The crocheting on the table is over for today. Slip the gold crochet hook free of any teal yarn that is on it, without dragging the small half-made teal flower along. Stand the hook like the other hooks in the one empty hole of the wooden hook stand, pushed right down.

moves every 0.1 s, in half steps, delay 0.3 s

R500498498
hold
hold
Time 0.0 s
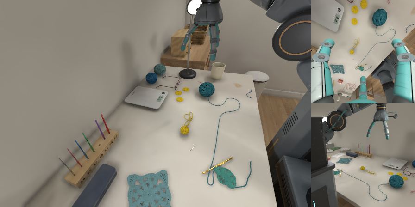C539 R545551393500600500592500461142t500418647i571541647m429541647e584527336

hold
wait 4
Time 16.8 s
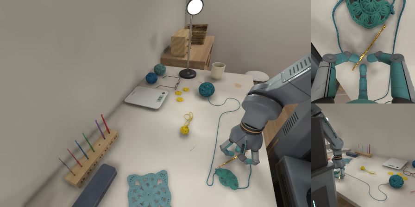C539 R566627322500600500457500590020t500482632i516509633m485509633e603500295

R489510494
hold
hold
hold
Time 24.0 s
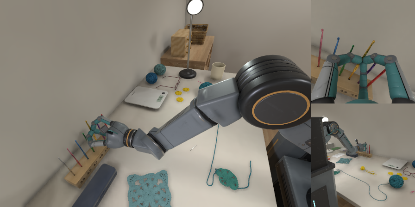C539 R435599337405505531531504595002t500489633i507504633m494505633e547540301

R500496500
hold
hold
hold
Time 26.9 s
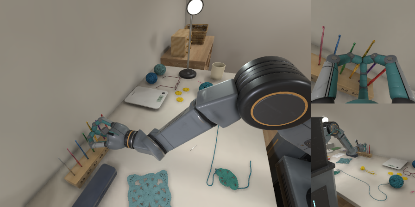C539 R435600337405505531531504595002t500489633i507504633m494505633e547540301

R500512498
R500512498
R500512500
R502512500
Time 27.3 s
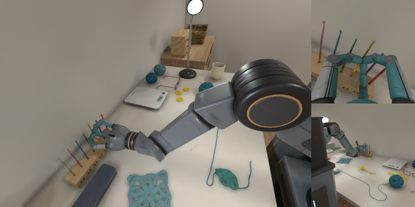C539 R436602337405505531531504595002t500489633i507504633m494505633e546542302

R502512500
R502510500
R502508498
hold
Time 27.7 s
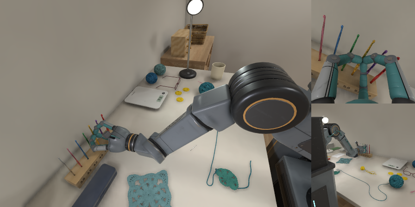C539 R435604337405505531531504595002t500489633i507504633m494505633e545543302

R500498498
hold
hold
R502498500
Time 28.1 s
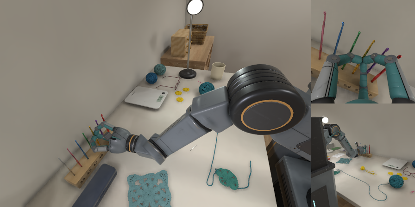C539 R435606337405504531531504595002t500489633i507504633m494505633e545544302

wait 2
Rm507495494
Rt500504497i495497495m504496495
Rt500498499i502501498m497500498
Rt500494500i507504499m492504499
Rt500493501i509505500m490504500
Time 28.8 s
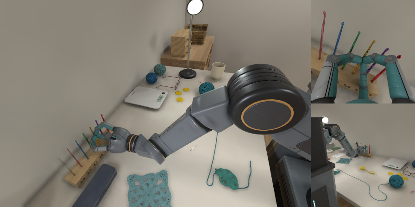C539 R435606337405505531531504595002t500489633i507504633m494505633e545544302

Rm492504501
Ri504502501m496502501
hold
hold
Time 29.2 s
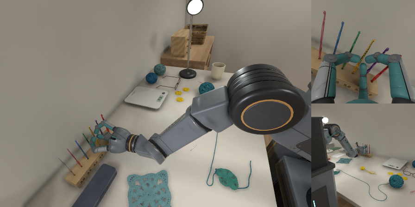C539 R435606337405505531531504595016t500483633i513508632m487508632e545544302

hold
hold
R506498497t500501500
R511498494
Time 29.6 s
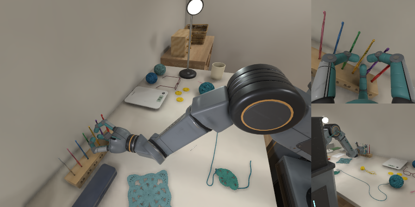C539 R435606337405505531531504595020t500481633i516509632m484509633e545544302

R523496491
R534494487
R550488483
R562482479
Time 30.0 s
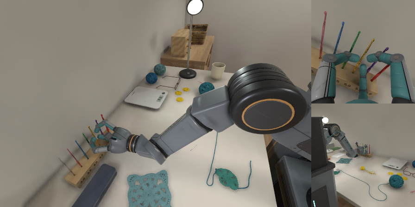C539 R436606337405505531532504595020t500482633i516509632m484509633e545543302

R573470475
R579458472
R575450473
R565448476
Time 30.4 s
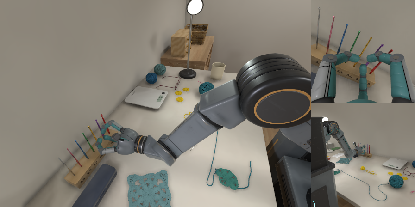C539 R444604334405505531531504595020t500482633i516509632m484509633e548539301

R550456483
R534466487
R519478493
hold
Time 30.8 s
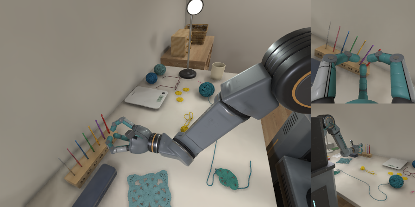C539 R456597331405505531531504595020t500482633i516509632m484509633e555529299

hold
hold
hold
hold
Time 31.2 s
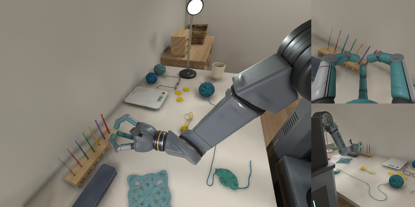C539 R459593330405505531531504595020t500482633i516509632m484509633e560524298

hold
hold
hold
hold
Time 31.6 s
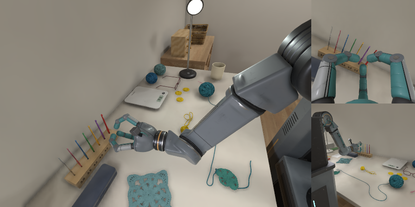C539 R459593330405505531531504595020t500482633i516509632m484509633e560524297

hold
hold
hold
hold
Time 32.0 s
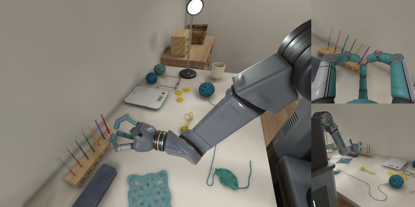C539 R459593330405505531531504595020t500482633i516509632m484509633e560524298

hold
hold
hold
hold
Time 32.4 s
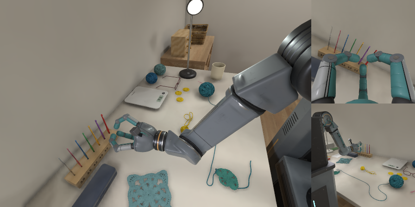C539 R459593330405505531531504595020t500482633i516509632m484509633e560524298

done
